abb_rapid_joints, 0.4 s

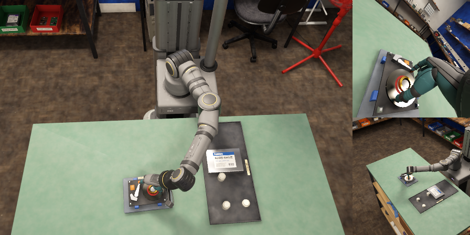R joints -30 82 -86 59 41 87 90, 559 -136 56, 3 -8 -100, -45 -89 6, 50, tips 12 -4 105, 12 82 105, 5 37 62. Torso joints 519. Base. Camera 899 -90 1190, -50 5 -87, 5 100 3
MoveAbsJ [-29.8,82.0,-86.4,58.7,41.1,86.7,89.9], vmax, fine, tool0;
g_MoveTo 50.4;
Set_thumb [12.4,-3.6,104.6];
Set_index [12.4,82.1,105.4];
Set_middle [5.1,36.9,62.1];
Set_torso [518.9];
Set_base [0.0,0.0,0.0];

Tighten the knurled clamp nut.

MoveAbsJ [-25.2,81.2,-84.6,56.8,39.7,81.4,79.3], vmax, fine, tool0;
g_MoveTo 49.8;
Set_thumb [12.7,-2.7,104.4];
Set_index [12.2,81.9,105.8];
Set_middle [5.1,36.9,62.3];
